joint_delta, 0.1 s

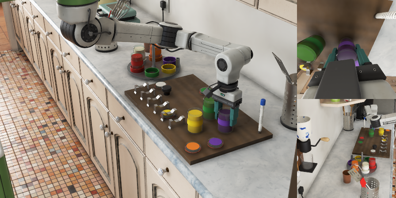R joints -12 73 87 87 -73 -92 -92, 744 -292 964, 0 0 -100, 30 -95 0, 57. Torso joints 489. Base. Camera -71 -1427 1824, 36 79 -49, 90 -43 -3

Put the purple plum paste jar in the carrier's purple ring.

R500500500501500500499489 B500500500
